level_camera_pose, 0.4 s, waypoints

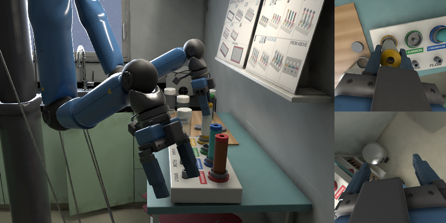R 28 308 546, 37 88 -30, -63 0 -78, 94. L 153 308 1061, 26 96 -9, -32 0 -95, 38. Base. Camera 486, 1 28 96, 100 -2 0
R507577386537588470437500422094 L538577515526596491468500405038 B500500500

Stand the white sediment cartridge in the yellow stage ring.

R507577386536588470437500422094 L538581515525597492467500406027 B500499500
